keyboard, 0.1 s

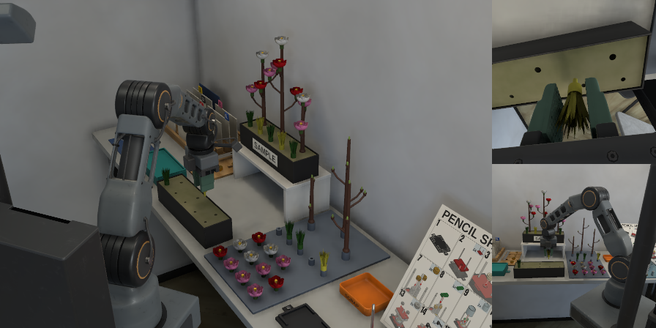R -145 878 1501, 1 100 0, 52 0 -85, 26. Camera 1816, -2 48 88, 100 3 0

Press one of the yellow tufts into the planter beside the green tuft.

> a18 f3 w16 x26
